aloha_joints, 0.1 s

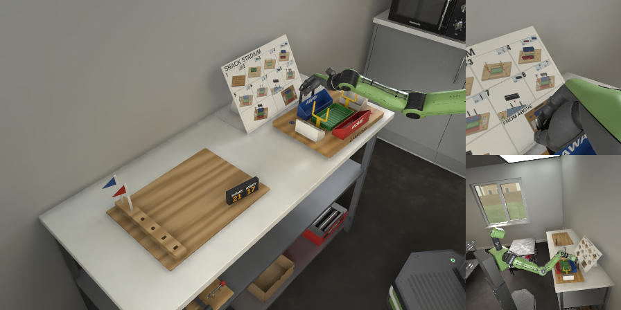R joints 36 43 71 -65 103, 642 -609 984, 75 -10 -65, -14 -99 0, 6, tips 15 36 124, 21 57 125, 4 58 125, -12 52 122. Torso joints 658. Base. Camera 1081 865 1917, -7 -75 -65, -100 10 0
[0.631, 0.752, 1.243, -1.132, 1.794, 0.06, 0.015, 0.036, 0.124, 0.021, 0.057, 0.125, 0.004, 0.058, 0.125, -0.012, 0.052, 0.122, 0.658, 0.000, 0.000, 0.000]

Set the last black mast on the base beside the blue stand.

[0.627, 0.752, 1.240, -1.125, 1.794, 0.00, 0.016, 0.046, 0.121, 0.021, 0.050, 0.123, 0.004, 0.055, 0.124, -0.012, 0.053, 0.122, 0.658, 0.000, 0.000, 0.000]
